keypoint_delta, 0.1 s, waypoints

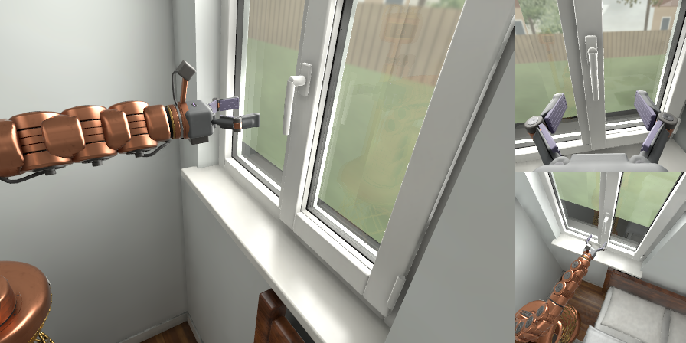R -3 200 617, 90 -8 42, 42 0 -91, 96. Camera 1716, 4 48 87, 100 -7 0

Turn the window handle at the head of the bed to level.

R517509510517501463483502535
